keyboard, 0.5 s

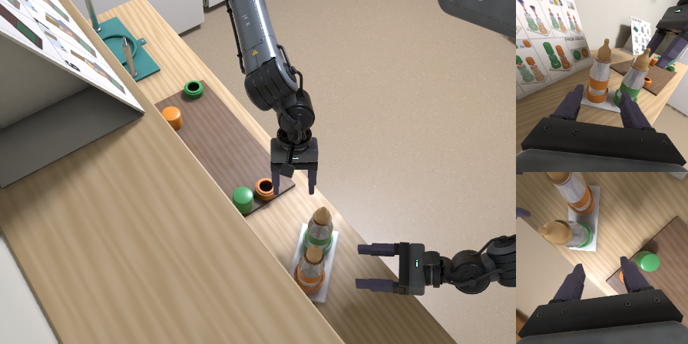R 88 1056 647, 5 97 -22, -100 5 0, 65. L 227 1092 478, -96 23 15, 16 0 99, 66. Base. Camera 1197, 1 84 54, 100 -1 0

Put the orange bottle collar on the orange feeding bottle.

R> a48 f54 w57 i11 e13 j1 z9 L> a28 f13 w1
